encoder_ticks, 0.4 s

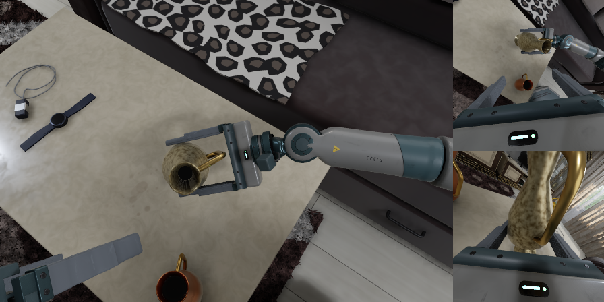R joints 61 6 -84 73 -64 20 -91, 630 293 611, 10 95 -29, 85 8 52, 100. L joints 11 66 26 130 103 -98 45, 435 393 807, 35 -47 -81, -5 -87 48, 128. Torso joints 425. Camera 349 226 1206, 45 -6 -89, -17 -99 -2
2747,2115,1088,2884,1323,2273,1012,100,2170,2803,2340,3526,3216,934,2555,128,425

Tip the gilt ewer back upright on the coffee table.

2755,2126,1172,2743,1452,2489,1024,90,2169,2802,2341,3527,3216,934,2555,128,425
